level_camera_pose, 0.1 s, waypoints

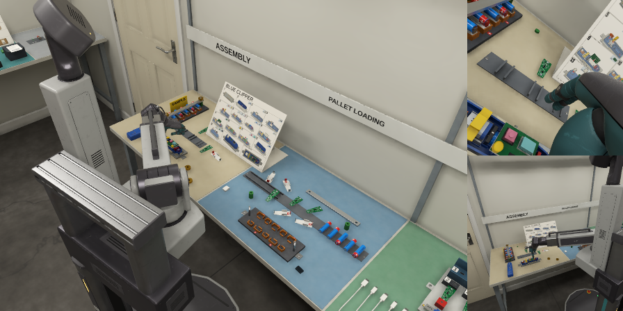R -313 1158 1521, -5 100 4, 76 1 65, 93, tips 15 -10 122, 24 103 119, 6 105 123, -9 32 78, -18 33 70. Base. Camera 2065, -1 65 76, 100 1 0
R422789630495600504576501565093t500500500i500500500m500500500r500500500l500500500 B500500500

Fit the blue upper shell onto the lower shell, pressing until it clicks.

R421789631495600504573501569093t499503500i500495501m500494500r501500498l501500500 B500499500
